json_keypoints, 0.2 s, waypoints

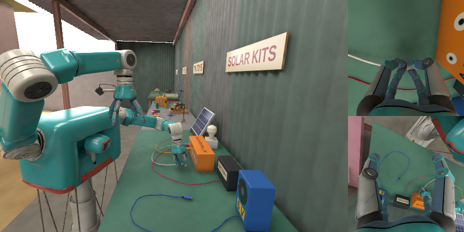R 333 -81 381, 0 0 -100, 0 100 0, 126, tips 0 -73 123, 72 0 123, 0 72 123, -72 0 123. L 461 279 40, 17 4 -98, 52 84 12, 12, tips 0 14 122, 9 0 122, 0 -11 122, -16 0 123. Base. Camera 705 -660 545, -29 93 -22, 95 30 2
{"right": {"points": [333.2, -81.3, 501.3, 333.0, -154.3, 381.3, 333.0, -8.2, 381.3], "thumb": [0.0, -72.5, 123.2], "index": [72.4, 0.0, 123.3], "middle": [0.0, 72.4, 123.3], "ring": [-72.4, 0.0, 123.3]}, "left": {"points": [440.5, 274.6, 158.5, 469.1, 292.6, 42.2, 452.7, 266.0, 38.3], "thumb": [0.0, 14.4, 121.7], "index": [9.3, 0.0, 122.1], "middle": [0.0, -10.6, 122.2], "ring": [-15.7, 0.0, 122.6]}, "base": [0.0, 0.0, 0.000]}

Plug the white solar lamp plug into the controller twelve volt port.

{"right": {"points": [332.9, -81.1, 501.3, 332.8, -154.2, 381.3, 332.9, -8.1, 381.3]}, "left": {"points": [443.5, 279.0, 174.1, 467.3, 295.3, 57.1, 458.8, 276.9, 54.6], "thumb": [0.0, -7.0, 108.2], "index": [-20.4, 0.0, 98.2], "middle": [0.0, 20.3, 97.0], "ring": [16.5, 0.0, 99.0]}, "base": [-0.1, 0.0, 0.000]}
